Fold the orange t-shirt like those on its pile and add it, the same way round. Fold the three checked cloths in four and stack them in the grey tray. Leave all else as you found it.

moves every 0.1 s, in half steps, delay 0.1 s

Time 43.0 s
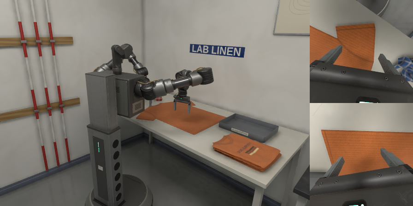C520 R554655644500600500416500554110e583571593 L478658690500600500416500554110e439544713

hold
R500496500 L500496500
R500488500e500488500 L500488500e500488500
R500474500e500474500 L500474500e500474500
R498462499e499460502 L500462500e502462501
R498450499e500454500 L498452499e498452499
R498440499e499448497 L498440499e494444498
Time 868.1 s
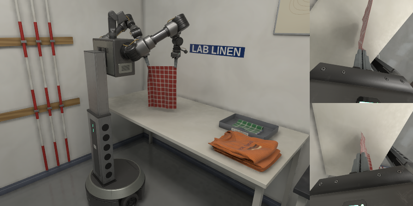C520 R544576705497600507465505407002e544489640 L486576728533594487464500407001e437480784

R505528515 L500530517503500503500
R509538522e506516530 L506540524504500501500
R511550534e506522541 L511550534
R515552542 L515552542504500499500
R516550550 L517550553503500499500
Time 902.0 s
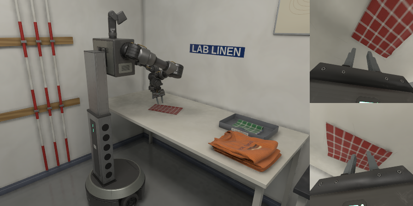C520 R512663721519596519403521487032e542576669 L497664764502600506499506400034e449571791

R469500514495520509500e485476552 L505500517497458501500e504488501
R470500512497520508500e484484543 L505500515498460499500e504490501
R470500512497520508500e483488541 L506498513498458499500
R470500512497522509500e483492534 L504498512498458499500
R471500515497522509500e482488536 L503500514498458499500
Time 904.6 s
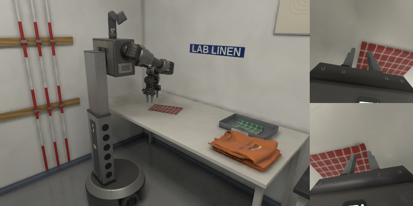C520 R488667733502600502409501542035e527575692 L501667774501600499591499458037e448573791

R493550506495496492500 L509550499496496492500
R494552504495496492500 L508550496496496492500
R499544504494496493500 L506546496496496492500
R499538502 L503538499498498493500
R500532500 L502534501
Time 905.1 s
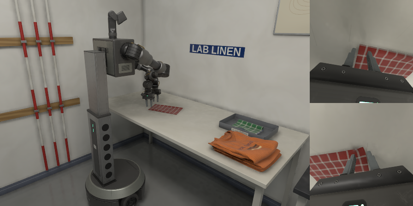C520 R487678734508600497408508539035e519581696 L503678773507600496592492461034e446580788

R501530498e489510502 L500528500
R500524500501500498500 L501526498
R500518500 L500518500
R498512499 L500514500
R500508500
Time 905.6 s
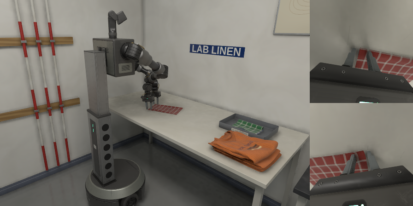C520 R487684734509600497408509539035e516584697 L503684773508600496592491461034e446584785

hold
L500504500
hold
hold
R502504501498500499495 L501504498498500499495
R504504499499500497491 L503504497499500497492
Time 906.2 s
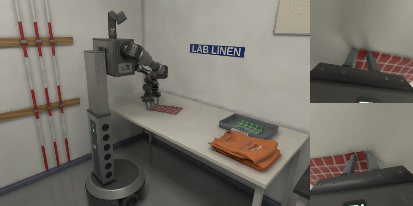C520 R487684734508600497408509539034e516584697 L503684773508600497592491461034e446584785

L508502496
R508502496499500496494 L508502496499500497495
R510502495 L510502497498500495500
R510502495498500495496 L508502496498500495496
R510502497 L507502498
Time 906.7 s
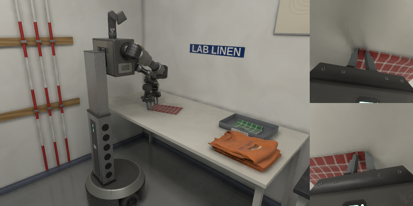C520 R488684734510599496408511539018e515584697 L504685772510599496591489461018e445584786

R507502498499500497496 L508502496499500497496
R508502496 L508502496
R508502496500500500493 L508502496500500500493
R510502497500500500493 L510502497500500500493
R505502498500500500495 L508502496
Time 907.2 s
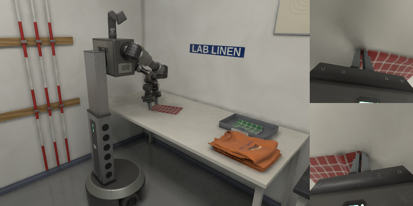C520 R489684733511599496409512539005e516584697 L505684772511599495591488461008e446584785

hold
R503502499
R502502501 L499504502
hold
hold
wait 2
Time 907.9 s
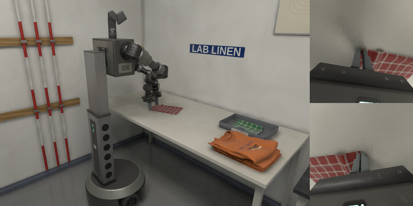C520 R490684733512599496409512539002e516584697 L506684771511599495591488461008e446584784

R500500500
R500498500 L499502502
L499500502
R502496501 L499498502
hold
R500494500 L497496501
R500490500 L498492499
R500484500 L499486502
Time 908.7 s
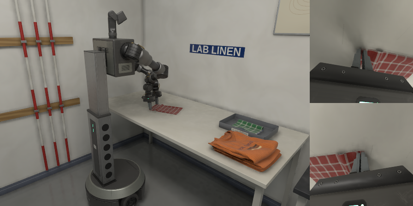C520 R490683733511599496409512539002e517584697 L506683772511599495591488461006e446584785

L500490500500500500495
hold
hold
hold
hold
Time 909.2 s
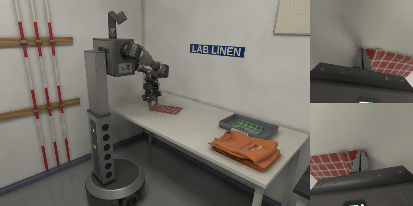C520 R490682733512599496409512539002e517583697 L506682772511599495591488461002e446583786

hold
R497500501500500500510
R497500501499500502508
R495500502501500503500
R493500502501500504507
R490500503502500505500
R492500504502500505518
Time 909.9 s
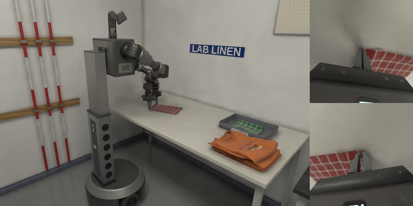C520 R489682734509600496408510539017e517583696 L506682772511599495591488461002e446583786

R492500504502500505500
R493500502502500505505
R495500502502500505500
R497502501
R499506502501500503500
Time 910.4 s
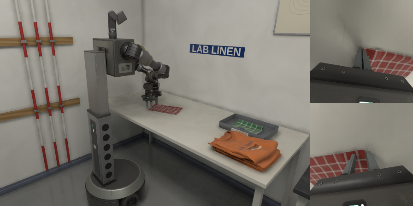C520 R488682734506600498408506539033e518583695 L506682772511599495591488461002e446583786

R500512500
R500514500
R500514500
R498510499
R498508499
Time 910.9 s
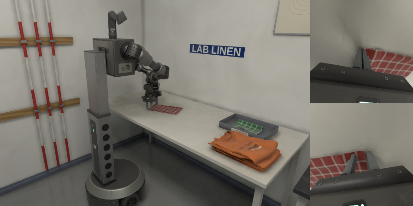C520 R488684734505600498408505539033e518585695 L506682772511599495591488461002e446583786

hold
hold
R501504498500500500496
R503504497498500499492
R505504498
R505504498498500499492
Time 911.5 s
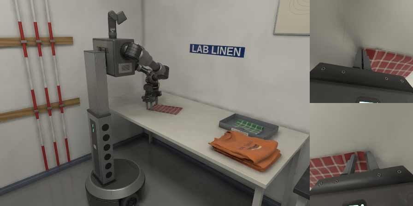C520 R488685734506600498408506539025e517585695 L506682772511599495591488461002e446583786

R503504497
R503504497501500498496
R505504498499500497500
R506504496499500497496
R506504496
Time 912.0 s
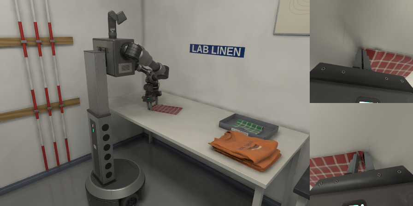C520 R489685734507600497408508539016e517585695 L506682772511599495591488461002e446583786

R506504496500500500492
R508504496500500500492
R508504496
R508504496
hold
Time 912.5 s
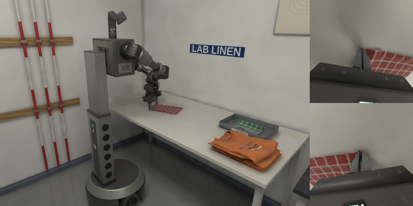C520 R490684733507600497408508539007e518585694 L506682772511599495591488461002e446583786

hold
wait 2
R501500496
hold
R503498499
R503496499500500500495
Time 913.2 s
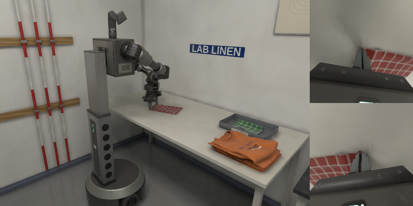C520 R490684733507600497408508539006e518585694 L506682772511599495591488461002e446583786

R500494500
R500488500
R498484499
hold
hold
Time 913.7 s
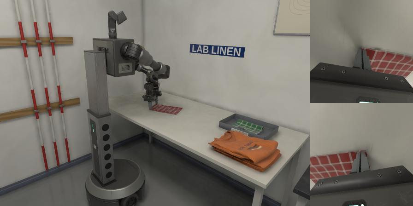C520 R490682733508600497408508539002e520583694 L506682772511599495591488461002e446583786

hold
R497500501500500500510
R496500501500500500508
R490500503
R490498505500500500509
R487498506
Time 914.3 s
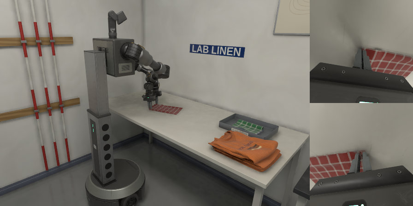C520 R489682733507600497408508539014e519584695 L506682772511599495591488461002e446583786

R490500503500500500518e491496512
R493500502499500502500
R499500502499500502511
R505500498501500504500
R510500495502500505504
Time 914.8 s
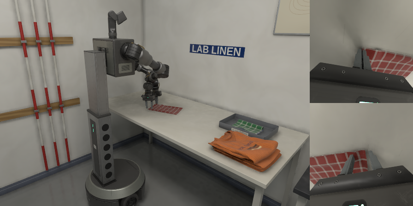C520 R488681734507600497408507539043e518583696 L506682772511599495591488461002e446583786

R510502495502500505500
R505504498
R500508500501500503500
R497510501
R500514500
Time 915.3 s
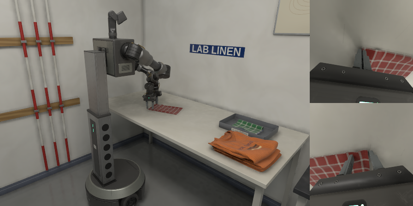C520 R489682733504600499408504539047e520583694 L506682772511599495591488461002e446583786

R501514498
R501510498
R500506500
hold
hold
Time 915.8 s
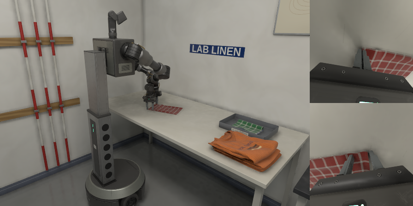C520 R489685733504600499408504539047e520585693 L506682772511599495591488461002e446583786

R503504499500500500495
R504504499500500500491
R505504498
R505504498500500500495
R506504496
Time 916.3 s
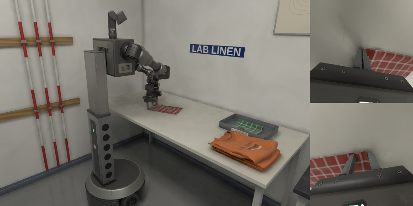C520 R490685733504600498408504539033e520584693 L506682772511599495591488461002e446583786

R506504496498500499495
R508504496
R507504498499500497495
R508504496
R506504496499500497496
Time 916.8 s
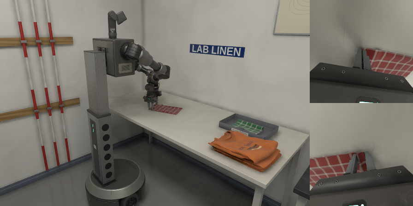C520 R491685733506600498408506539023e520584693 L506682772511599495591488461002e446583786

R508504495
R508504496498500499495
R508504496
R506504496500500500493
R508504495500500500493
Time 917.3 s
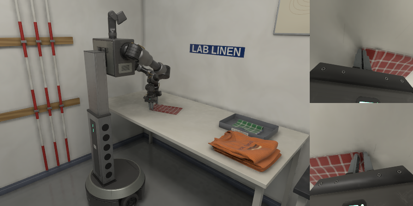C520 R493684732506600497408507539006e520584693 L506682771511599495591488461002e446583786

R508504495
hold
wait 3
R503502497
R503500497
hold
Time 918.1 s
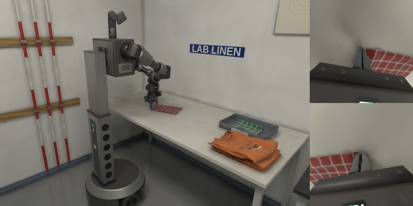C520 R493684732506600497408507539006e521584692 L506682772511599495591488461002e446583786

R501500498500500500495
hold
hold
hold
hold
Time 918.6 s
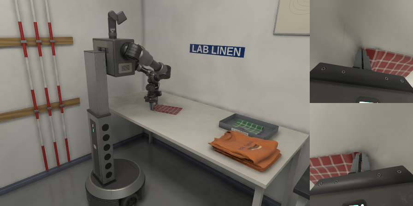C520 R494684732506600497408507539006e521584692 L506682772511599495591488461002e446583786

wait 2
R500496500
R500492500
R500488500
R500486500
R498488499
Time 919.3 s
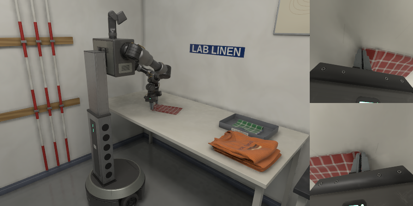C520 R494683732506600497408507539004e522583692 L506682772511599495591488461002e446583786

hold
hold
R501500498
hold
R503496499 L502496501
R503490497502498501500 L505488498499498502500
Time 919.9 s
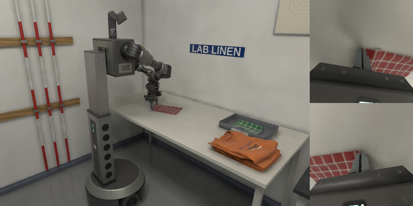C520 R494682732506600497408507539004e522582692 L506682771511599495591488461002e446583786

R511478493504494499500 L512474496501494504500
R519464488506490500500 L520460492500490506500
R529448485508488501500e550460474 L525442490501488509500
R531438484509486503500e557452467 L526430488500486511500
R530430488510484502500e554446469 L521420490500484511500
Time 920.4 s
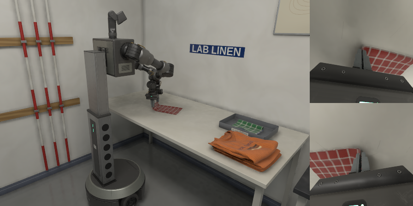C520 R498674730506600503406505533004e531576687 L509673770507600495594492467002e452577783

R525426496510480502500 L510418495500480511500
R518424504506478500500 L502418501500478506500e513450516
R512426509503476499500 L492418505499476502500e500448536
R508424514501474498500 L483418513500474500500e485438552
R507422515501472498500 L473418516498474499500e478432560
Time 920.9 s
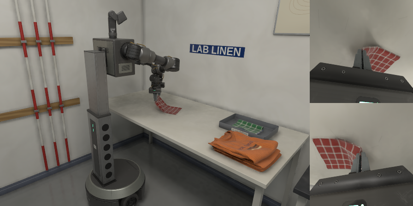C520 R503658729505599509402503519004e538566683 L511656769503600496598497481002e454568785

R507422515501474498500e511418517 L468422518498474499500e475432557
R508422514501474498500e506412517 L462422518499472497500e470428559
R508422514499474497500e503416514 L460420517501472498500e470420553
R506422513499472497500e503426510 L460420517501474498500e466416547
R506420513499472497500e500414506 L463420514498474499500e474412537
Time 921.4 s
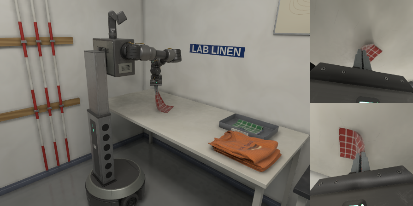C520 R505640732505599511400505498004e541548686 L504638773506600497600494503002e448551799

R509420512501472498500e499412502 L467420509498474499500e474412531
R511422510499474497500e499420496 L471420504498472499500e480408518
R511422510499472497500e501432492 L474418501498472499500e479406511
R512420509499472497500e500436489 L475418497498470499500e478412507
R512418509499472497500e498436487 L474418497499470497500e475414506
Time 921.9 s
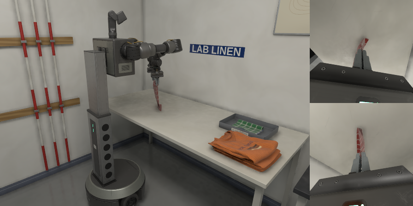C520 R507620736504599511404507473004e541526686 L496617775508600497596493527002e441526806

R512418509499472497500e497434486 L472418494499472497500e473420503
R509418510498470499500e490420488 L472418494499472497500e470428502
R509418510498470499500e484414486 L473418492498472499500e471430498
R511418510499472497500e483422483 L474420490498472499500e470426493
R510422508499474497500e487438483 L475422487498472499500e474430490
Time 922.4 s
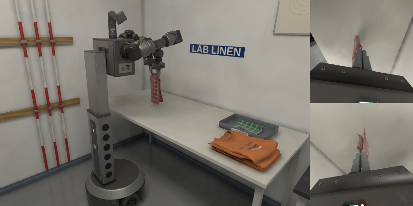C520 R509600738503599511413508451004e539508682 L490598774510599499587491548002e434508807

R511430506499476497500e488450485 L478430485498476499500
R509446505498480499500e490460488 L483444489500480500500
R507464505500486500500 L489462494500488500500
R503480503500492500500 L495480496500492500500
hold
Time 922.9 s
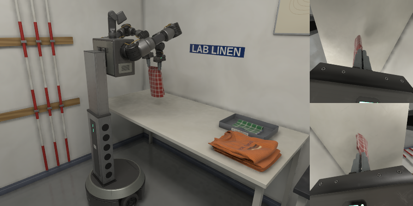C520 R511587739502599511422509438004e537500679 L485584772512599500578491562002e429500806

hold
hold
hold
hold
hold
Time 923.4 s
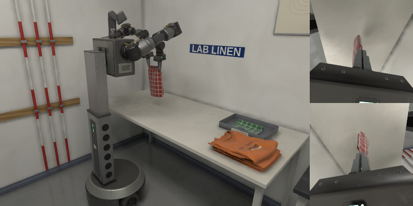C520 R512586739502599511422509437004e536500679 L485584771511599500577491563002e429499806

hold
hold
hold
hold
B500500495
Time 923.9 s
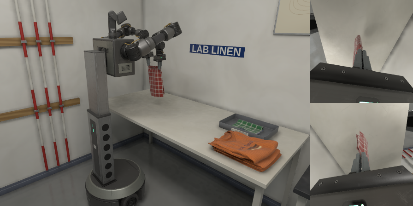C520 R512586739502599511422509437004e536500679 L486584771511599500577491563002e429499806

B500500488
B500500479
B500500472
B500500465
R501500496 B500500458
